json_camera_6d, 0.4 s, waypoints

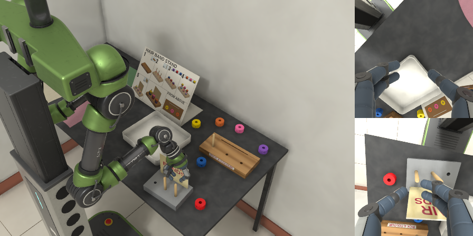R -1 252 1564, 1 72 69, -88 -32 35, 23, tips 0 -20 145, 12 20 146, -12 20 146. L -312 -52 1833, 0 73 68, -1 -68 73, 50, tips 0 34 145, 12 -33 146, -12 -33 146. Base. Camera 2214, 0 -73 -69
{"right": {"position": [-0.001, 0.252, 1.564], "rotation": [-0.472, 0.610, -0.637, -0.882, -0.322, 0.345], "gripper": 0.023, "thumb": [0.000, -0.020, 0.145], "index": [0.012, 0.020, 0.146], "middle": [-0.012, 0.020, 0.146]}, "left": {"position": [-0.312, -0.052, 1.833], "rotation": [-1.000, 0.011, -0.006, -0.012, -0.685, 0.729], "gripper": 0.050, "thumb": [0.000, 0.034, 0.145], "index": [0.012, -0.033, 0.146], "middle": [-0.012, -0.033, 0.146]}, "base": [0.000, 0.000, 0.000]}

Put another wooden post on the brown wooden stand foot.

{"right": {"position": [-0.003, 0.305, 1.617], "rotation": [-0.482, 0.605, -0.634, -0.876, -0.329, 0.353], "gripper": 0.026, "thumb": [0.000, -0.022, 0.146], "index": [0.012, 0.021, 0.147], "middle": [-0.012, 0.021, 0.147]}, "left": {"position": [-0.313, -0.052, 1.833], "rotation": [-1.000, 0.012, -0.006, -0.012, -0.685, 0.729], "gripper": 0.050, "thumb": [0.000, 0.034, 0.145], "index": [0.012, -0.033, 0.146], "middle": [-0.012, -0.033, 0.146]}, "base": [0.000, 0.000, 0.000]}
